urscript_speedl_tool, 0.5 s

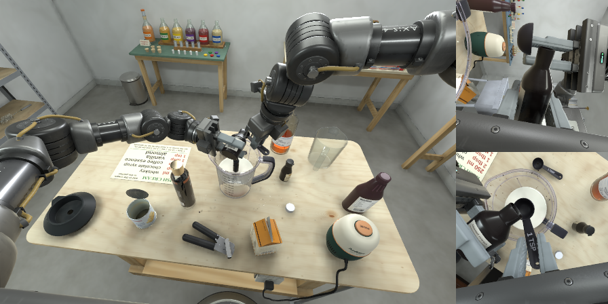R 85 406 393, -17 97 19, 76 0 65, 17. L 32 402 362, 88 0 -47, -7 -99 -12, 34. Base. Head 5 49. Camera 693, 0 75 66, 100 0 0

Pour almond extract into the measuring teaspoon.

speedl(in_tool([0.000, 0.000, 0.000, 0.00, 0.00, 0.00]), a=5) # right
rq_move(223) # right
speedl(in_tool([-0.001, 0.001, 0.001, 0.00, 0.00, 0.00]), a=5) # left
rq_move(194) # left
set_base([0.000, 0.000, 0.000])
set_head([0.00, 0.00])
